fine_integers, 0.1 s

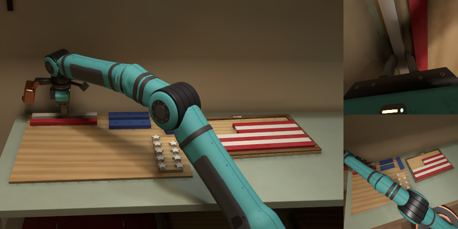R 649 851 30, 21 4 -98, -93 -30 -21, 29. Camera -910 201 823, 89 14 -43, 17 -98 5
64858,85123,3040,-24048,17567,-2251,2925

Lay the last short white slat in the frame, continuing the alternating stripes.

64880,85179,3032,-24070,17581,-2246,1907
